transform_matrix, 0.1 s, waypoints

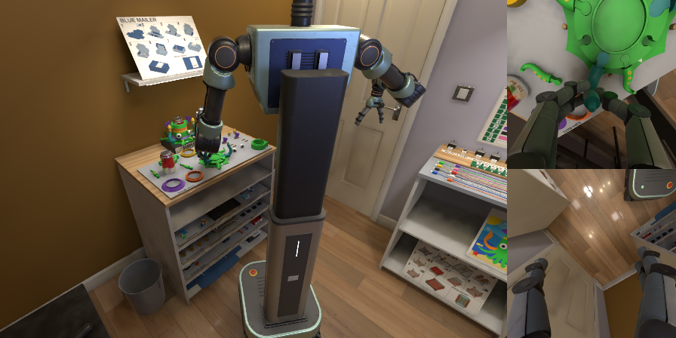R 424 -592 1078, 0 0 -100, 0 100 0, 126, tips 0 -75 146, 12 74 147, -12 74 147. L 400 340 943, -9 10 -99, -20 -98 -8, 7, tips 0 12 145, 12 -10 146, -12 -14 146. Base. Camera -809 295 1625, 83 -15 -54, -17 -99 1
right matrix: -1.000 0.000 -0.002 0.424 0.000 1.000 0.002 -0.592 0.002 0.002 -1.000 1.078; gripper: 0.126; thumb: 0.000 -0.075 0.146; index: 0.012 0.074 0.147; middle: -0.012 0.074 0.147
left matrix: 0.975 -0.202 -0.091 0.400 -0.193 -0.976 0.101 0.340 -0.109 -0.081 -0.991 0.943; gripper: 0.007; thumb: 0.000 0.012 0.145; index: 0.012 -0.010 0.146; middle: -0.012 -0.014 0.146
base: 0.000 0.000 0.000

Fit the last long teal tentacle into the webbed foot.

right matrix: -1.000 0.000 -0.001 0.424 0.000 1.000 0.001 -0.591 0.001 0.001 -1.000 1.078
left matrix: 0.978 -0.200 -0.061 0.398 -0.194 -0.978 0.082 0.341 -0.076 -0.068 -0.995 0.939; gripper: 0.000; thumb: 0.000 -0.004 0.137; index: 0.012 0.001 0.141; middle: -0.012 0.002 0.139
